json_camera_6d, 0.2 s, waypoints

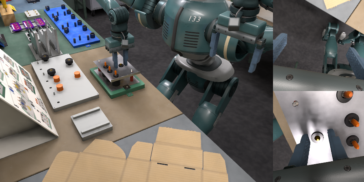R -67 -115 1128, 0 80 60, -87 29 -40, 34. L 267 -88 747, -1 80 60, -70 -43 57, 110. Base. Camera 657, 0 -80 -60
{"right": {"position": [-0.067, -0.115, 1.128], "rotation": [0.495, 0.519, -0.697, -0.869, 0.292, -0.400], "gripper": 0.034}, "left": {"position": [0.267, -0.088, 0.747], "rotation": [-0.711, 0.417, -0.567, -0.704, -0.427, 0.568], "gripper": 0.110}, "base": [0.000, 0.000, 0.000]}

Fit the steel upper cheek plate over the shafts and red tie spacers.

{"right": {"position": [-0.066, -0.115, 1.129], "rotation": [0.496, 0.519, -0.697, -0.869, 0.292, -0.400], "gripper": 0.034}, "left": {"position": [0.267, -0.088, 0.747], "rotation": [-0.710, 0.417, -0.567, -0.704, -0.427, 0.568], "gripper": 0.110}, "base": [0.000, 0.000, 0.000]}
